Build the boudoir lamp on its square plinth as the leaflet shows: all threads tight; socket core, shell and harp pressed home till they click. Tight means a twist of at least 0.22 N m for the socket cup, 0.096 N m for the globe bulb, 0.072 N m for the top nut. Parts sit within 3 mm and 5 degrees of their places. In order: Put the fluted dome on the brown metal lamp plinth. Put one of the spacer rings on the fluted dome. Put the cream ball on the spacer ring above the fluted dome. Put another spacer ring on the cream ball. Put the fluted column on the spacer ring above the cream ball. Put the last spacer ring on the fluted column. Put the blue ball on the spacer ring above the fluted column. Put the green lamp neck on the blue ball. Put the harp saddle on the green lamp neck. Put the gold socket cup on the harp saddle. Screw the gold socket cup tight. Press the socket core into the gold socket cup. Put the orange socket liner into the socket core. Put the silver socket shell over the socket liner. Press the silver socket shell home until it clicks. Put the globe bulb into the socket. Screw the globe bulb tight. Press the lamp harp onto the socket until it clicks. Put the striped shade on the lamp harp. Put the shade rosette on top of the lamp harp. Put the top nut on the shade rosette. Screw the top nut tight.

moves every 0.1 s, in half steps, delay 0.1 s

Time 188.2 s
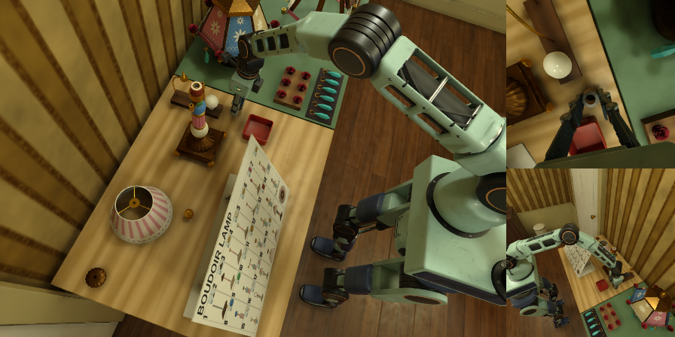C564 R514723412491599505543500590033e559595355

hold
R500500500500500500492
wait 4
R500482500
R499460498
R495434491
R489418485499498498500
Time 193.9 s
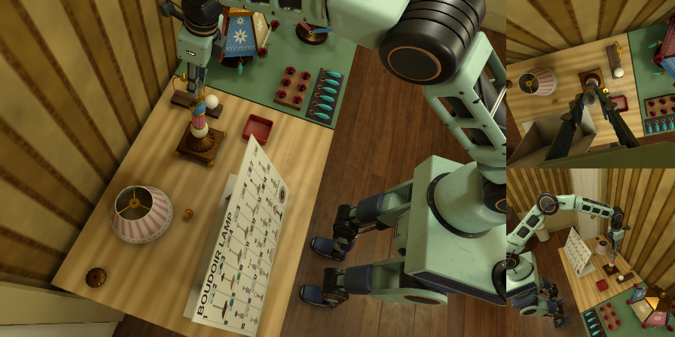C564 R485657379489599504531500595032e561565327

R500526500
R500530500
R500532500
R500536500
R500536500
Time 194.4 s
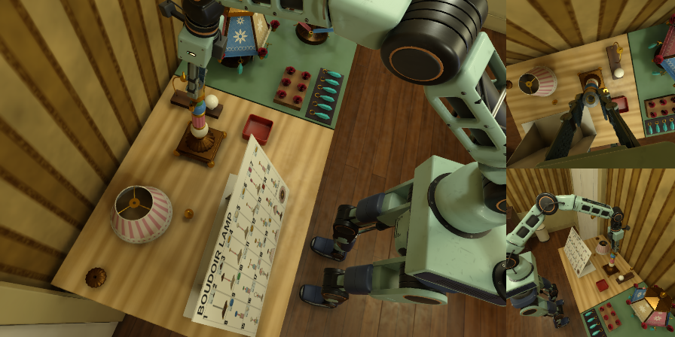C564 R485657379489599504531500595032e561565327

R500534500
hold
hold
R502522499
R502516499
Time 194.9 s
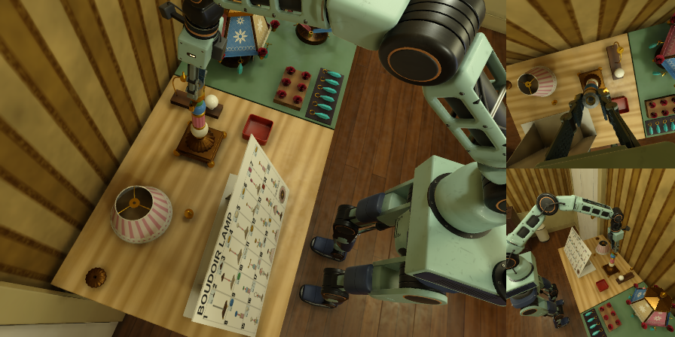C564 R485658379489599504531500595032e561565327

R502508499
R502502499
R502500499
hold
hold
R500500500500500500510
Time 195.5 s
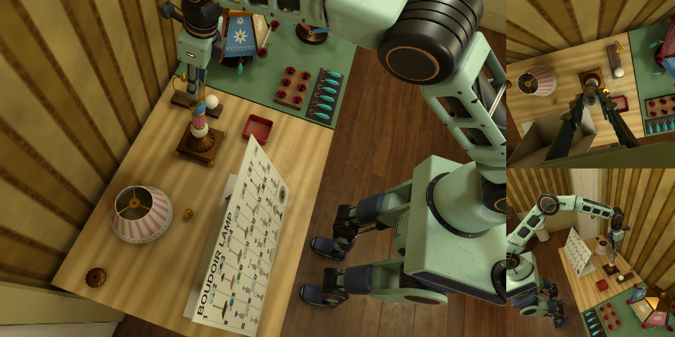C564 R485658379490599503531500595032e561565327

hold
hold
hold
hold
hold
R500486500499500494500
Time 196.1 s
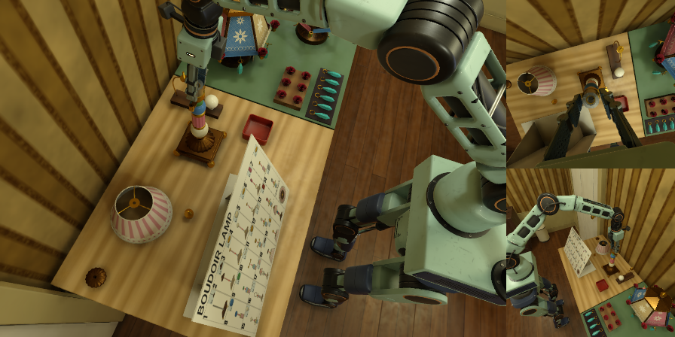C564 R485658379490599503531500595042e561565327

R500472500496500489500
R498468501495500487500
R498470501496500489500
R500482500498500492500
hold
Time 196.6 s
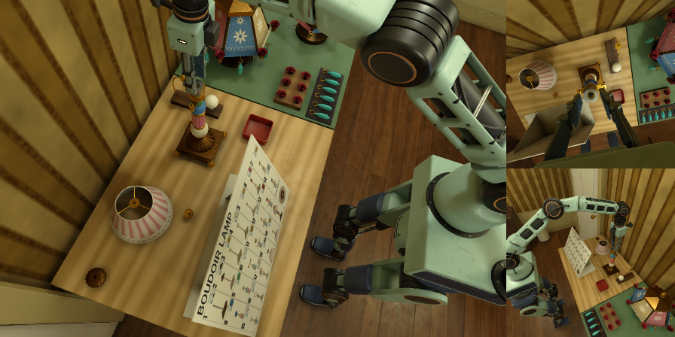C564 R485651379500600500531500595042e558571330

hold
R500500500500500500475
hold
hold
hold
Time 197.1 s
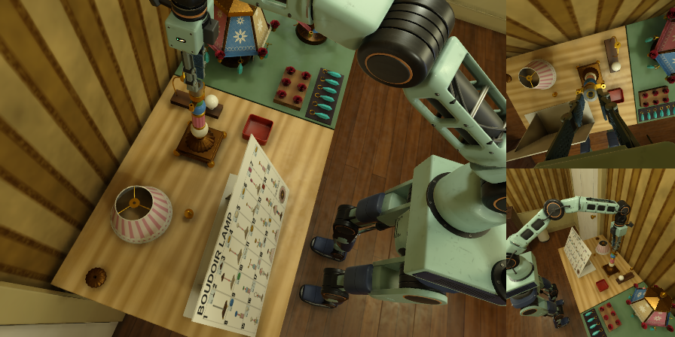C564 R485651379500600500531500595018e558571330

hold
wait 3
R500508500
R500516500
R500520500
R500518500
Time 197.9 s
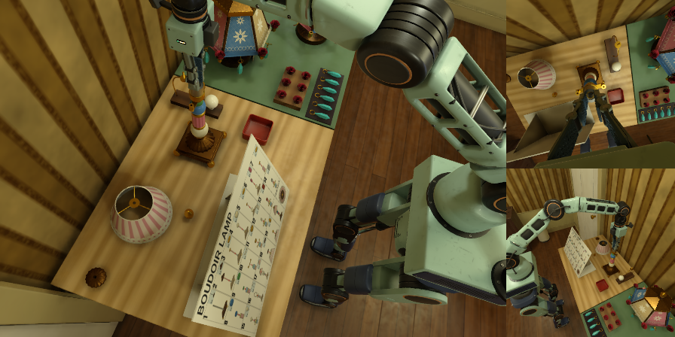C564 R485653379500600500531500595017e558571330

R500528500
R500534500
R500542500
R500548500
R498550501
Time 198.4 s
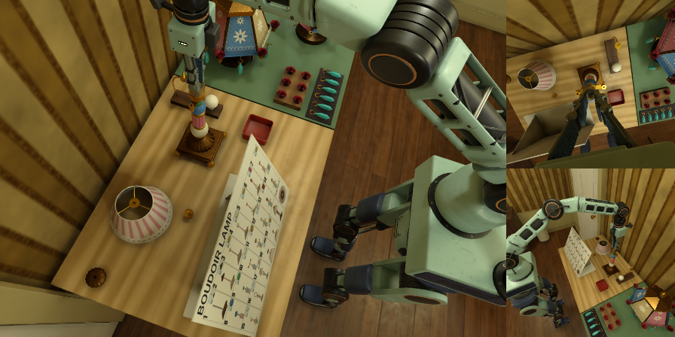C564 R485653379498600501531500595017e558571330

hold
hold
R500534500
R500522500
R498508501
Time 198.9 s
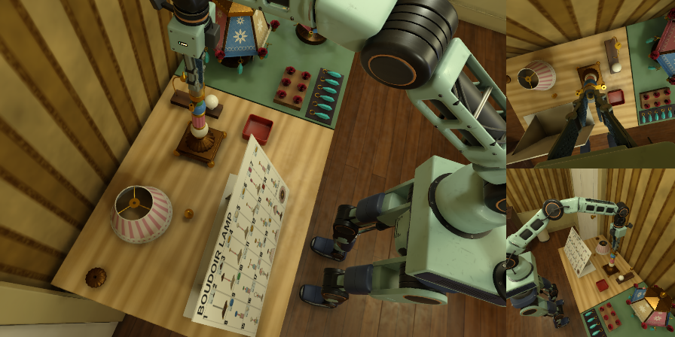C564 R485653379499600501531500595017e558571330

R498496501499500498525
R498494501
hold
R500498500
hold
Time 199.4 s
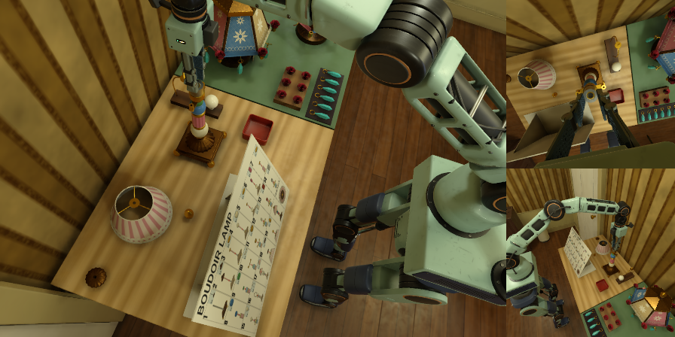C564 R485652379500600500531500595042e558572331

hold
R500502500
R500508500
R500516500
R499520498
R499520498
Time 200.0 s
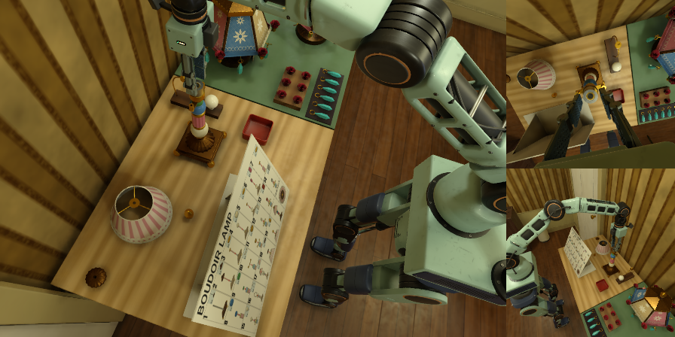C564 R485654379500600500531500595042e557572331

R500512500
hold
hold
R500502500500500500485
hold
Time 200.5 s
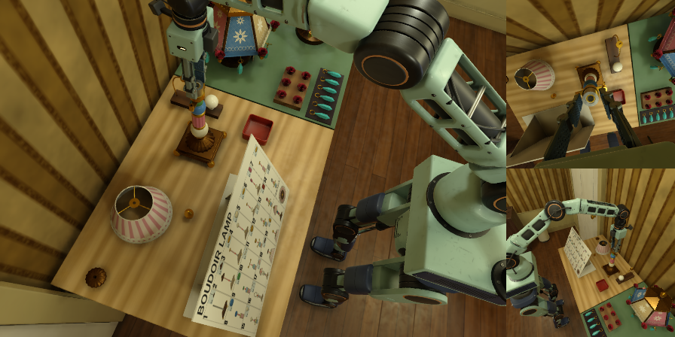C564 R485656379500600500531500595042e557572331

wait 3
R500500500500500500494
hold
hold
R500496500
R500494500
hold
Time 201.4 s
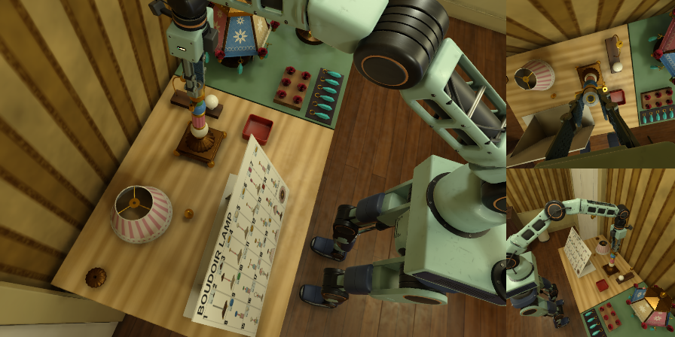C564 R485656379500600500531500595032e557572331

hold
R502500499
hold
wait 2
R500500500500500500511
hold
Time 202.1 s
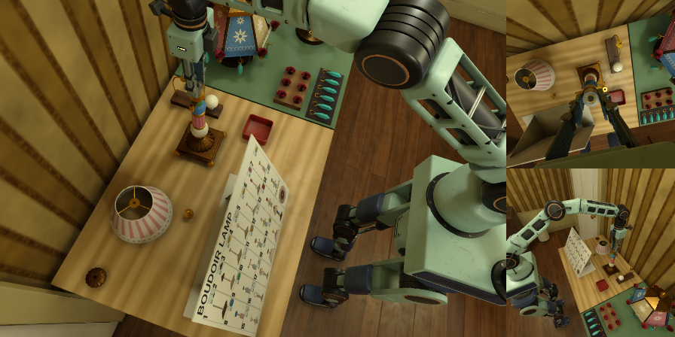C564 R485656379500600500531500595032e557572331

hold
hold
R500492500
R501474502
R505458513500502500503
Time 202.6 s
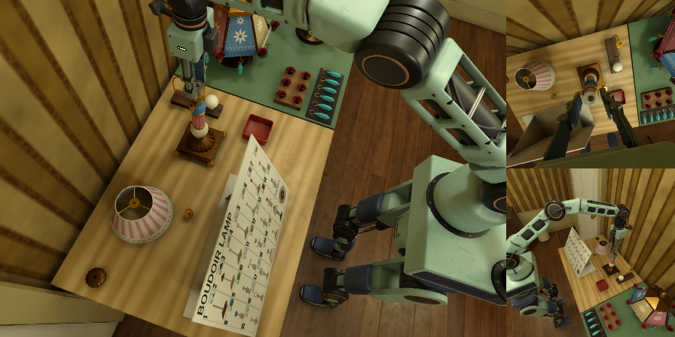C564 R485655379500600500531500595043e557572331

R514452541501506502500
R519462567500508504505
R524486587501510506500
R524520587503512505507
R518552577502512503500
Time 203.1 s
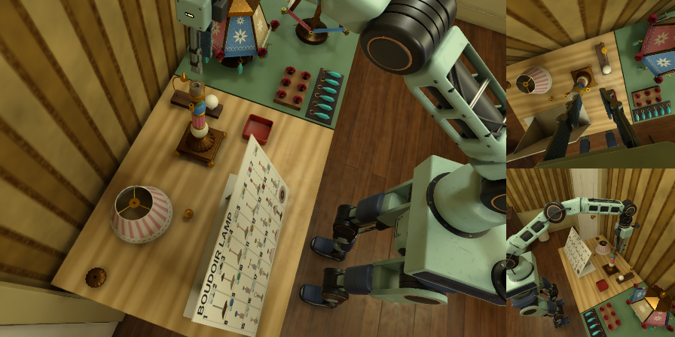C564 R489647395497600501538500593050e561573340

R511574565502510503500
R506590552502510503500
R504596539503510505500
R501598527502508503500
R501596518504508503504
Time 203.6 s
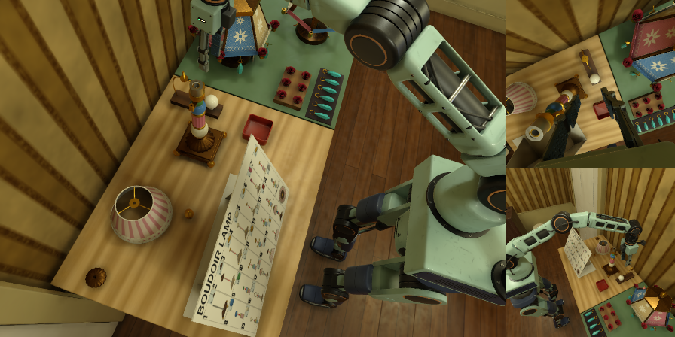C564 R492667409494600503546500589050e560582347

R500600512504508503500
R499600507502508503505
R499598507502508503500
R498584505502506503500
R498562501501506502500e490536499
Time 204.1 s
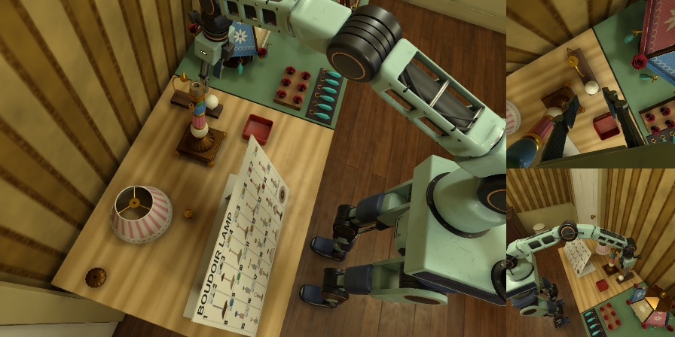C564 R492694413492600505553500585056e557594351

R498538501
R500516500
hold
R500498500
hold
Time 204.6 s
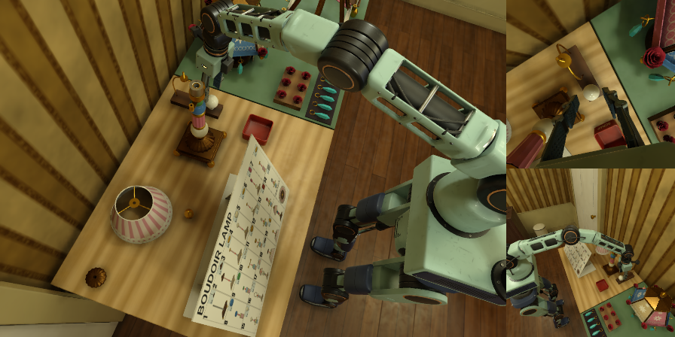C564 R492704413492599505555500584056e555600351

R500506500
R502520499
R500536500
R500546500
R500550500
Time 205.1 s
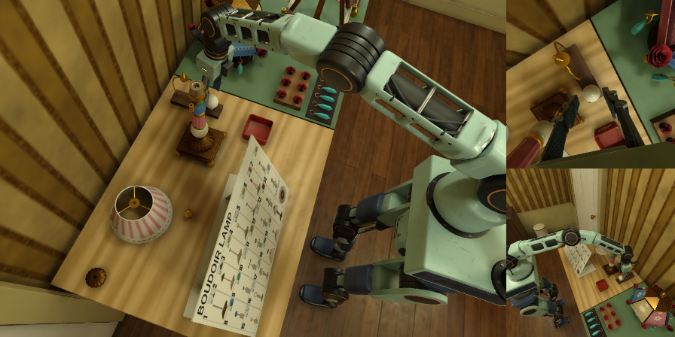C564 R492709413492600505555500584056e555605352

R500538500
R500524500
hold
hold
hold
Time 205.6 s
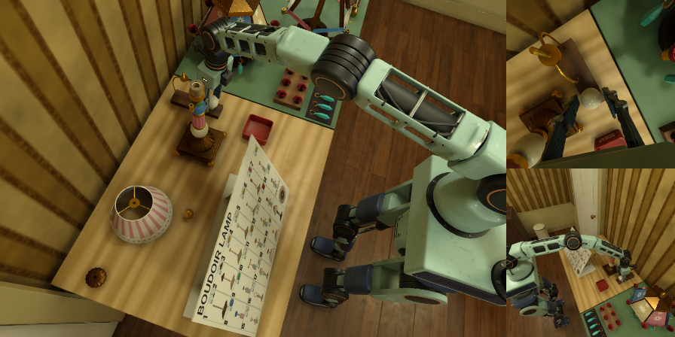C564 R492716413492599505555500584056e554609353

R500500500501500502485
hold
hold
hold
hold
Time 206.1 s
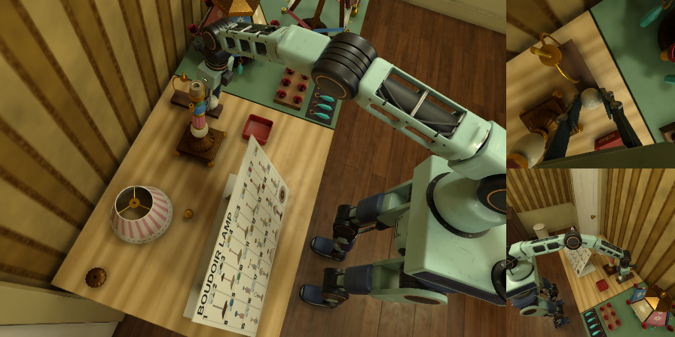C564 R492716413491599506555500584043e555608352

hold
R500480500
R502456499
R507428496499498498500
R514408492499496498500
R517394490500492500500
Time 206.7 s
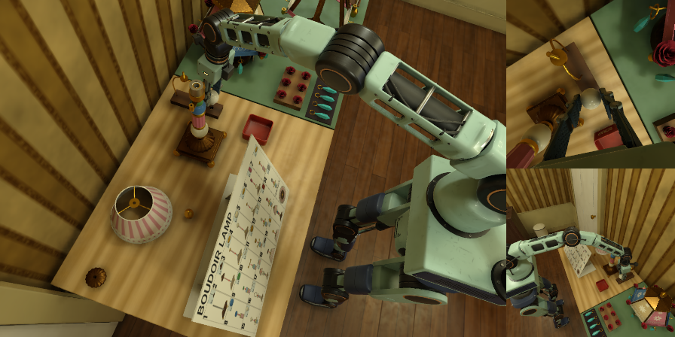C564 R493705412491599506554500584043e556596350

R520390486500490500500
R514390485499492498500
R509392483499492498500
R504392479499490498500e517444472
R498390471499490498500
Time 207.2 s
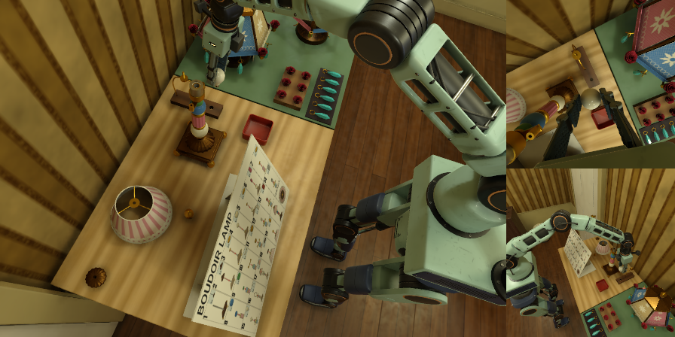C564 R497678409490599505548500588043e561577345

R491394464499490498500
R486398455499490498500
R480406445500490500500
R474418437500490500500
R468438426500490500500
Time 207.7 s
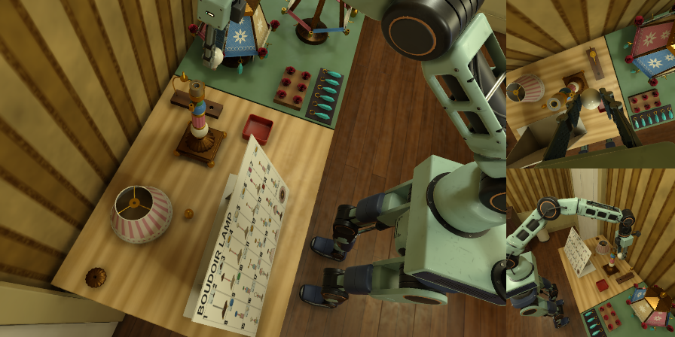C564 R493647396490599504538500592043e566562334

R461458423500490500500
R465482435500492500500
R474498455498494501500
R488504479
hold
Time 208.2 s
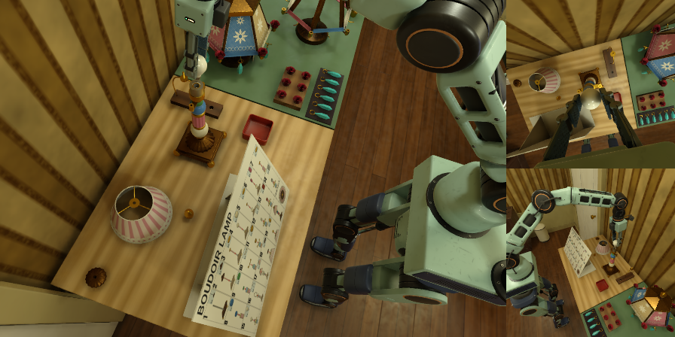C564 R485639380489599504531500595043e565560328

hold
hold
R498512501
R500524500
R500526500
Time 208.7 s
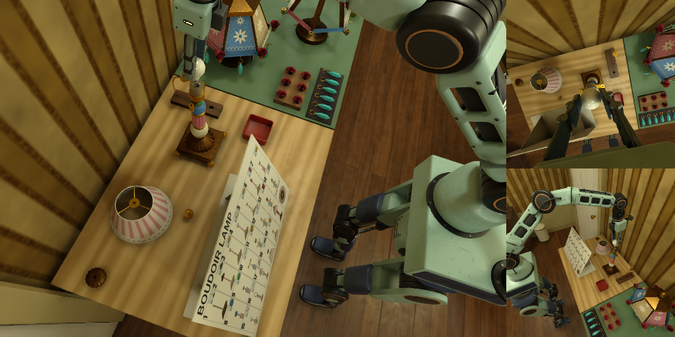C564 R485641379489599503531500595043e565561328

R500520500
R500510500
hold
hold
R500504500
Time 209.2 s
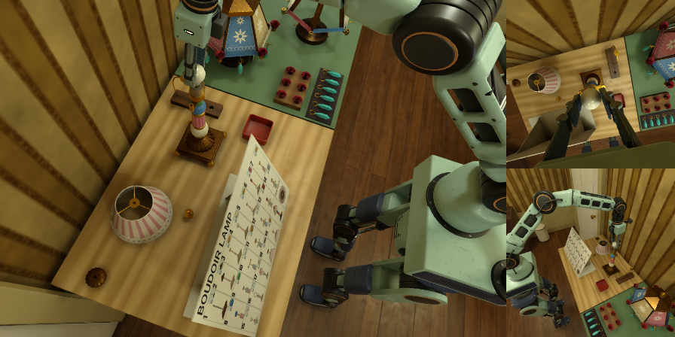C564 R485645379489599503531500595043e564561328

R500508500
hold
hold
R500504500499500498511
hold
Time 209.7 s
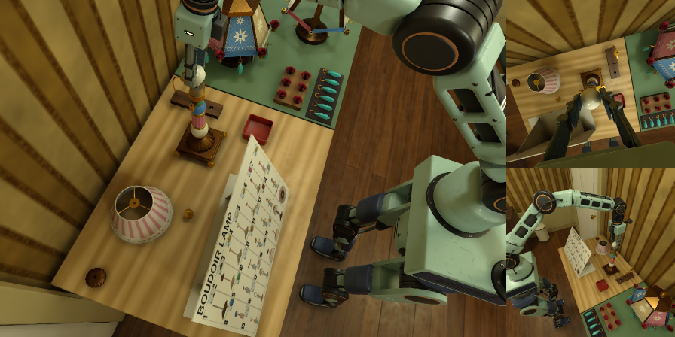C564 R485645379489599503531500595043e564561328

R500502500500500500500
hold
R500498500501500497500
R498500501498500492500
R497500502495500487500
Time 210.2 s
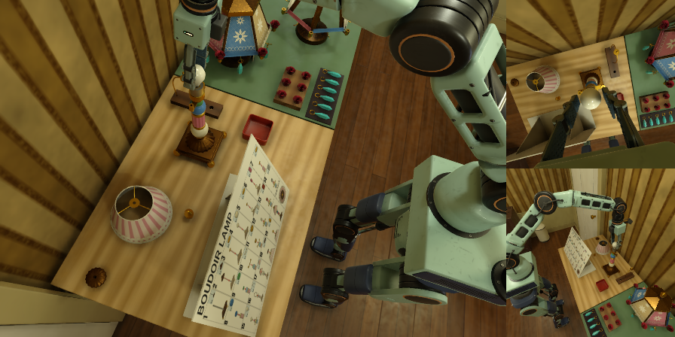C564 R485646379492600503531500595054e563564329

R498500501497500486500
R500500500499500489500
hold
R501500502499500498500
hold
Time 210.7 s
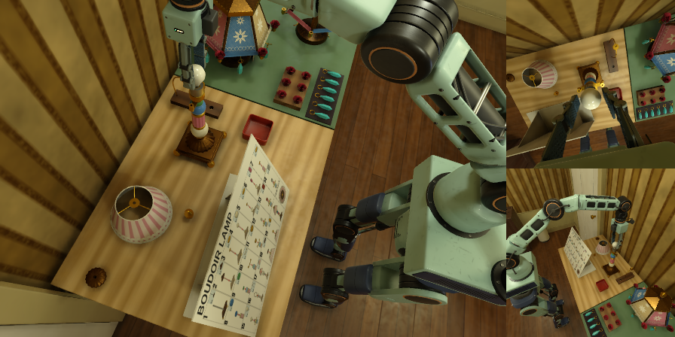C564 R484645379500600500531499595054e559571332

hold
hold
R500500500498460501500
R500500500498418501500
R500500500500404500500
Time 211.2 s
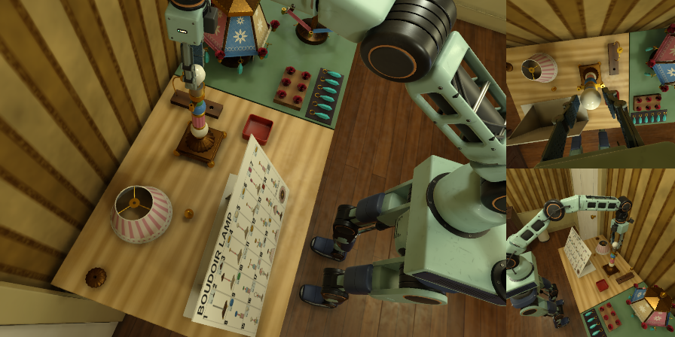C564 R484646380500600500501500600054e559570333

R499500498500402500500
R499500498498402501500
R500500500498404501500e505496504
R503500501500402500500
R499500498500400500500
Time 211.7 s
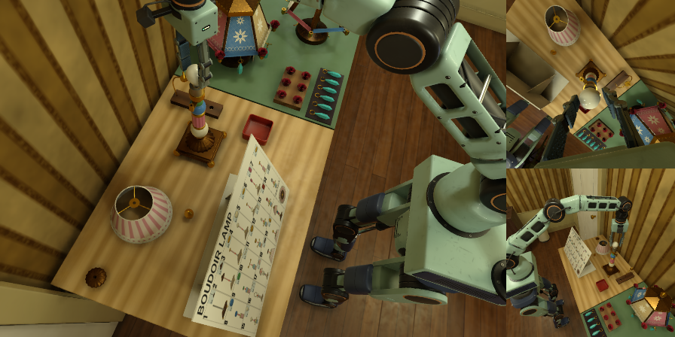C564 R484646379500600500426500568054e560570335

R500500500500402500500
R501500502498402501500
R500500500498404501500
R500500500500402500500
R499500498500402500500
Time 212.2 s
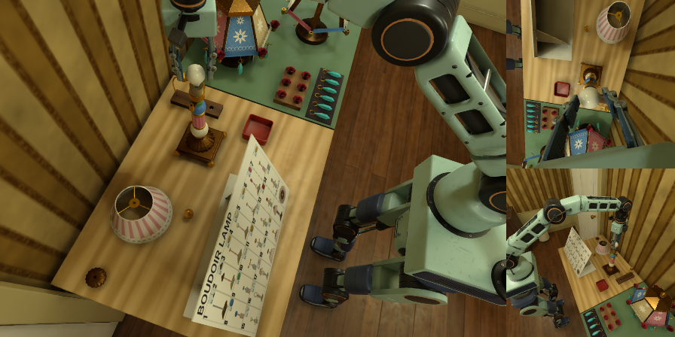C564 R484646379500600500402500480054e562569339

R499500498498410501500
R501500502498444501500
R501500502500480500500
hold
hold
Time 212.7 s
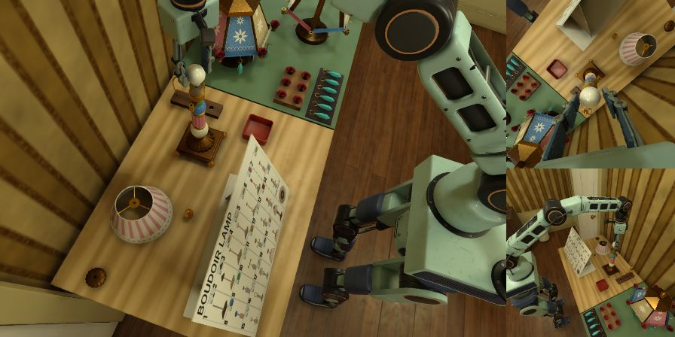C564 R484646379500600500426500433054e563569341

R502500499
R503500498500502500487
hold
hold
hold
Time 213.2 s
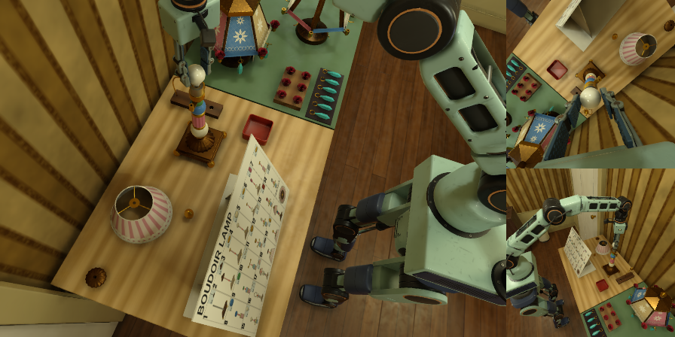C564 R485646379500600500425500434043e564568341

R500500500500506500500
R500500500500546500500
R500500500500588500500
R499500498502604499500
R499500498502608499500
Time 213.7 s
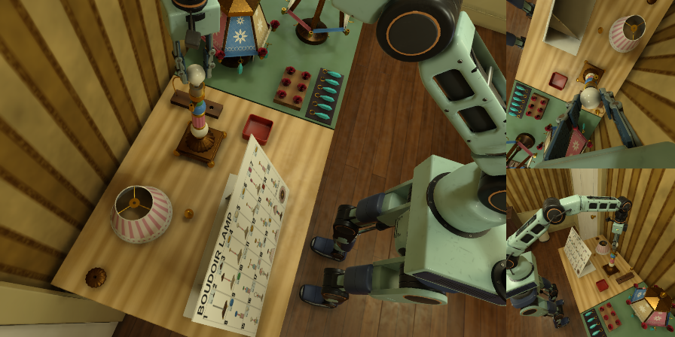C564 R485646379500600500401500483043e563568339

R500500500502608499500
R500500500502608499500e489504481
R500502500500608500500
R500502500500608500500
R500502500501608497500
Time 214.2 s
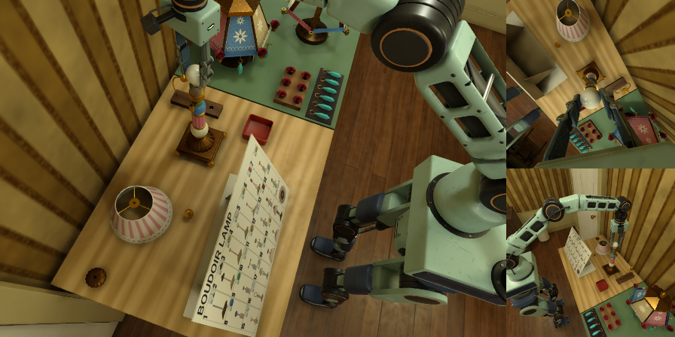C564 R485646379499600500427499569043e561568335

R500502500501606497500
R502502499500608500500
R502502499500608500500
R502502499502608499500
R502502499501610497500
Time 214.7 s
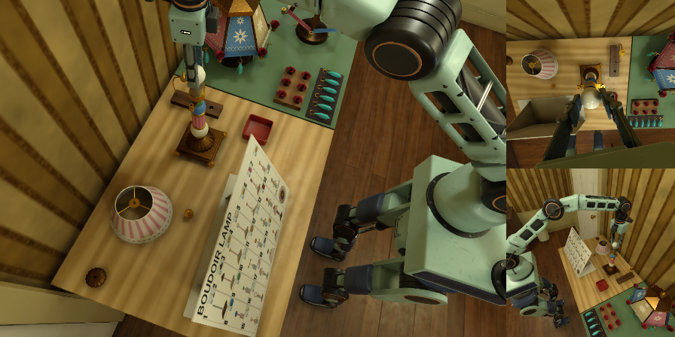C564 R485646379500600500521500598043e560569332

R502500499499610498500e488512486
R502500499500608500500
R501500497502608499500
R501500497502608499500
R501500497502610499500
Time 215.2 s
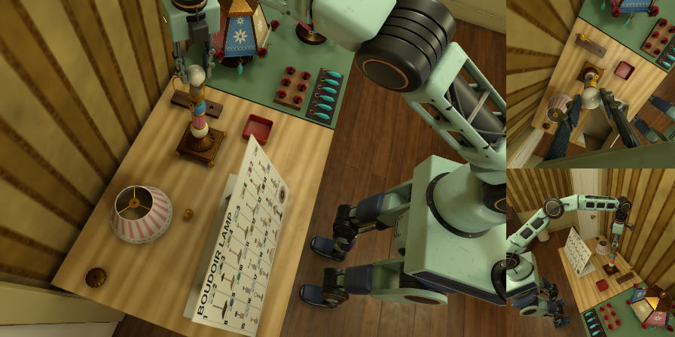C564 R485646379500600500595500532043e557571328

R501500497500610500500
R499500498499610498500
R499500498499610498500
R499500498502610499500
R499500498502608499500
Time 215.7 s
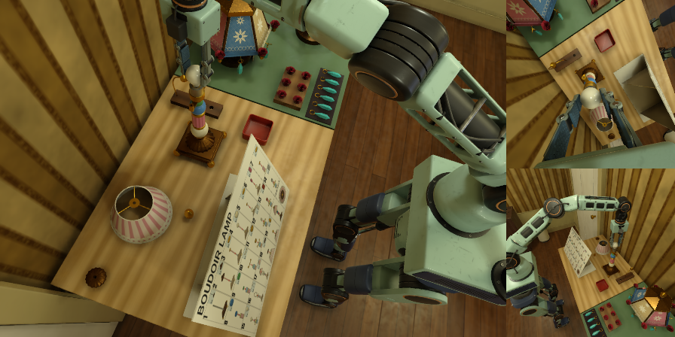C564 R485646379500600500568500427043e555573325

R499500498500608500500e489512488
R499500498500608500500
R499500498502608499500
R499500498499602498500
R499500498500564500500
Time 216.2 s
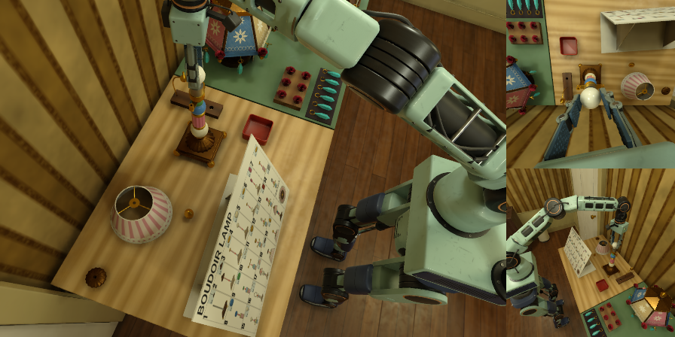C564 R485646379500600500474500403043e553576323

hold
hold
hold
R500500500500500500510
hold
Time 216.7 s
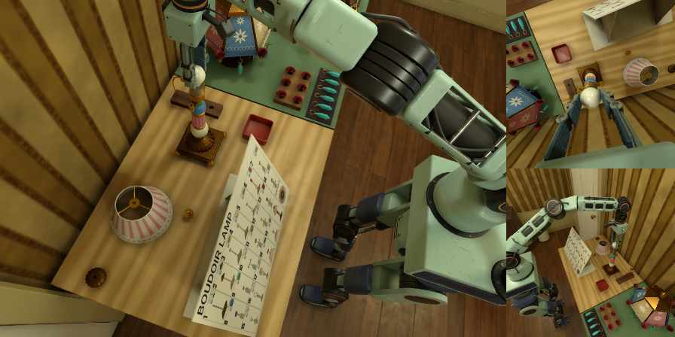C564 R485646379500600500465500406045e553576322

hold
hold
R500500500500474500500
R500500500500430500500
R500500500500402500500
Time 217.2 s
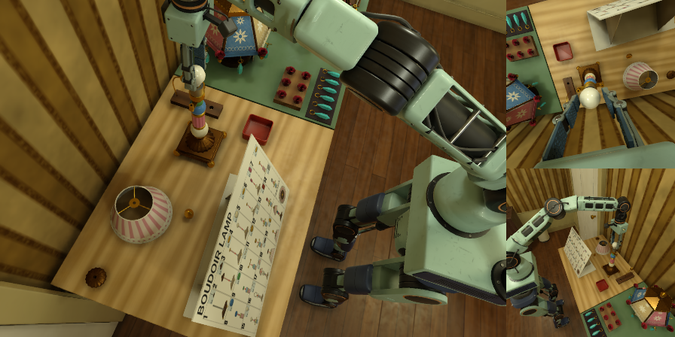C564 R485646379500600500479500402053e553576322

R501500502500392500500
R499500503500392500500e503498510
R500500500498390501500
R499502498498392501500
R500500500500392500500
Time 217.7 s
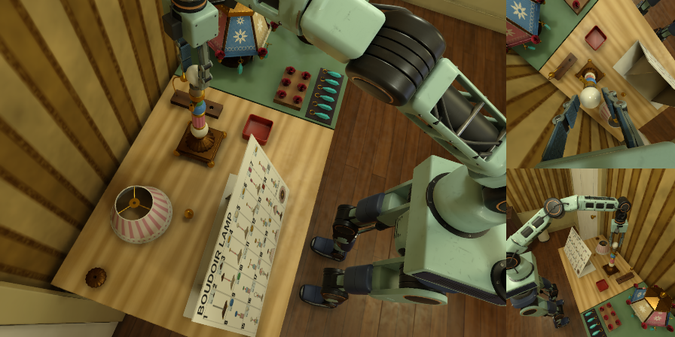C564 R485646379500600500579500439053e555573325

R501500502500392500500
R500500500500390500500
R500498500500392500500
R500500500498394501500
R500500500498390501500e504496507
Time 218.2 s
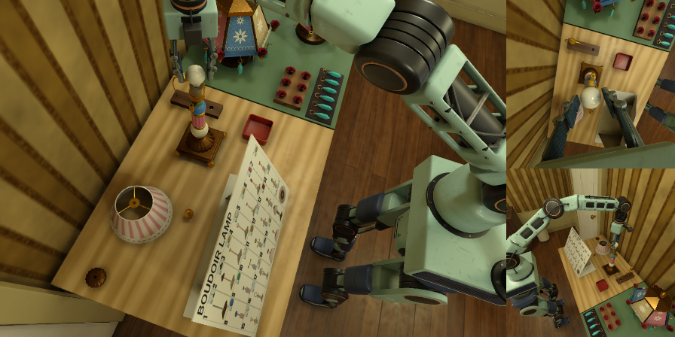C564 R485646379500600500593500537053e557571329

R501500502500392500500
R499500498500392500500
R500500500500392500500
R501500502500392500500
R502500499499392498500
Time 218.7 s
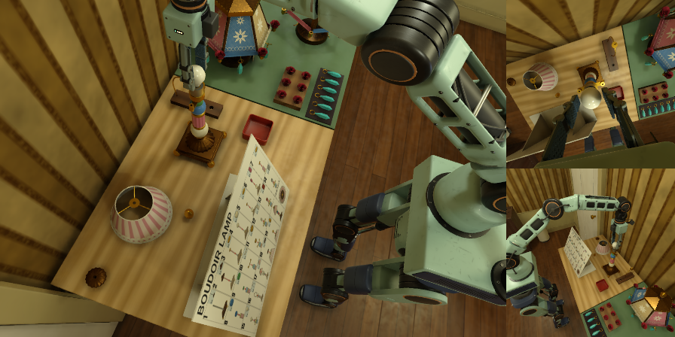C564 R485646379500600500515500599053e559570331

R500500500497394499500
R500500500498392501500
R500500500500392500500
R499500498500390500500
R500502500498392501500
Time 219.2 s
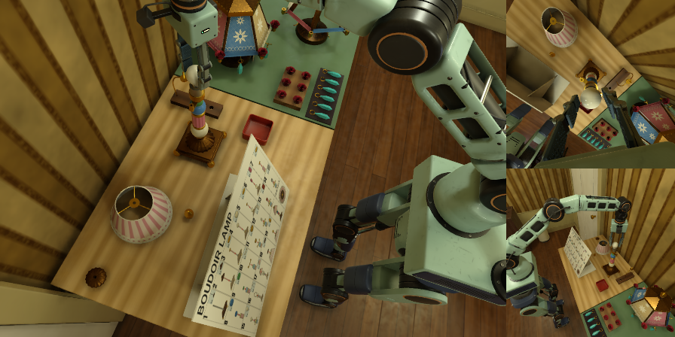C564 R485646379500600500430500571053e561569335

R501500502498394501500
R501498502500394500500
R499500498500394500500e504498507
R500500500498394501500
R500500500498390501500
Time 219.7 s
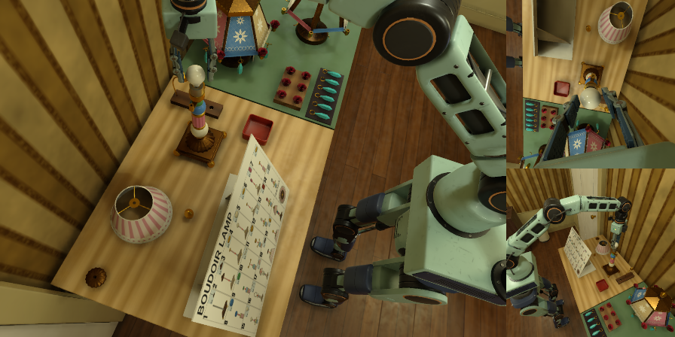C564 R485646379500600500405500468053e563569339

R500500500500414500500
R500500500500462500500
R500500500500492500500
R500500500
R500500500500500500488
hold
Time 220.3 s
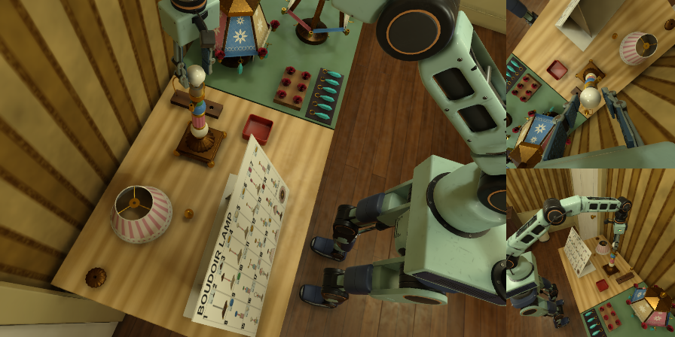C564 R485646379500600500425500434053e564569341

hold
hold
hold
hold
R500500500500524500497
R500502500500568500500
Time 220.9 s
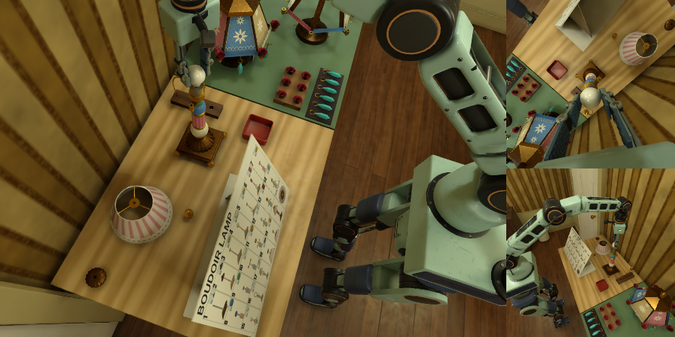C564 R485646379500600500425500434043e564569341

R499502498500600500500
R499502498502608499500
R500502500502610499500
R500502500502608499500
R500502500500610500500
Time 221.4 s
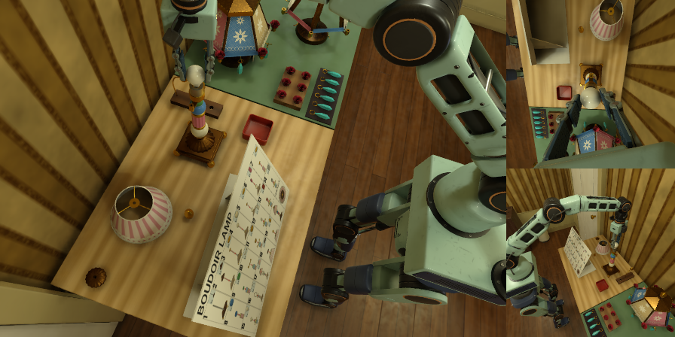C564 R485646379500600500403500524043e562568337

R500502500500610500500e489504481
R500502500502608499500
R500502500501606497500
R500502500499610498500
R502502499500608500500
